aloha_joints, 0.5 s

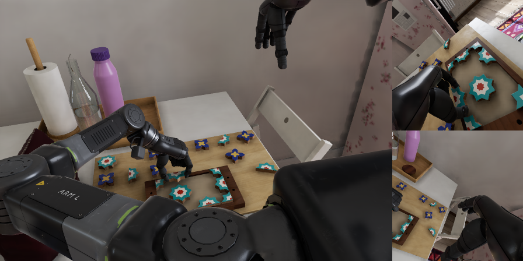R joints 130 14 -77 97 -93 102 -98, 437 22 409, 0 0 -100, 100 0 0, 96, tips 15 -12 123, 21 106 124, 4 106 125, -13 107 122, -28 104 102. L joints 88 56 -92 87 119 -61 -66, 501 242 53, 0 0 -100, -7 100 0, 26, tips 15 -18 124, 15 -73 125, 6 -45 63, -10 -43 56, -22 -42 51. Torso joints 205. Base. Camera -105 248 621, 82 -9 -57, -15 -99 -6
[1.530, 0.981, -1.607, 1.523, 2.075, -1.060, -1.160, 0.27, 0.015, -0.018, 0.124, 0.015, -0.073, 0.125, 0.006, -0.045, 0.063, -0.010, -0.043, 0.056, -0.022, -0.042, 0.051, 2.266, 0.248, -1.347, 1.691, -1.628, 1.783, -1.714, 1.00, 0.015, -0.012, 0.123, 0.021, 0.106, 0.124, 0.004, 0.106, 0.125, -0.013, 0.107, 0.122, -0.028, 0.104, 0.102, 0.205, 0.000, 0.000, 0.000]

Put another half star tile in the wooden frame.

[1.495, 0.975, -1.605, 1.515, 2.066, -1.030, -1.182, 0.11, 0.016, -0.028, 0.123, 0.016, -0.064, 0.124, 0.006, -0.045, 0.063, -0.010, -0.042, 0.056, -0.022, -0.042, 0.051, 2.266, 0.248, -1.347, 1.691, -1.628, 1.783, -1.714, 1.00, 0.015, -0.012, 0.123, 0.021, 0.106, 0.124, 0.004, 0.106, 0.125, -0.013, 0.107, 0.122, -0.028, 0.104, 0.102, 0.205, 0.000, 0.000, 0.000]
